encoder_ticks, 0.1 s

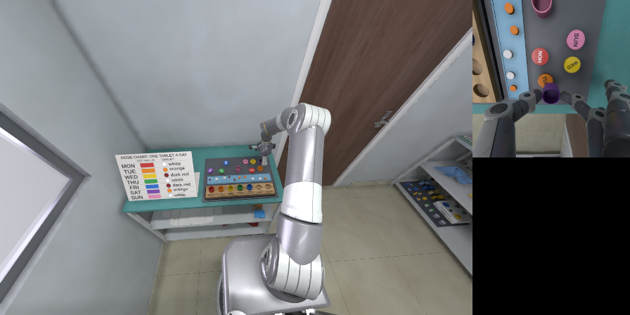R joints 20 56 16 83 -33 50 -4, 687 -96 90, 1 0 -100, 100 -7 1, 32, tips 0 -29 176, 30 105 172, 0 26 177, -30 104 172. Torso joints 874. Base. Camera 17 149 920, 65 -6 -76, -10 -100 0
2271,2683,2234,2997,1668,2617,1999,32,0,-29,176,30,105,172,0,26,177,-30,104,172,874,0,0,2048

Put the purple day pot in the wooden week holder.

2276,2624,2231,3123,1683,2544,2045,17,0,-25,174,30,102,173,0,18,175,-30,100,174,874,0,0,2048
